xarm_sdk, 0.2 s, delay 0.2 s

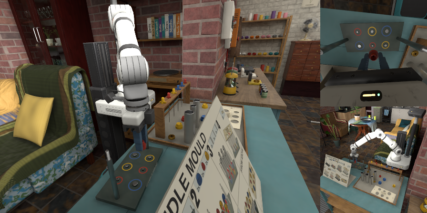R 441 -495 123, 0 1 -100, -16 99 1, 29. Base. Camera 667 -841 416, -38 84 -39, 92 40 -5
arm.set_servo_cartesian([440.6, -495.4, 123.4, 179.6, 0.1, -170.8])
arm.set_gripper_position(221)
base.move(0.0, 0.0, 0.0)

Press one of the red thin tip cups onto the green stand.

arm.set_servo_cartesian([439.4, -500.8, 56.1, 179.9, 0.1, -170.8])
arm.set_gripper_position(0)
base.move(0.2, 0.0, 0.0)
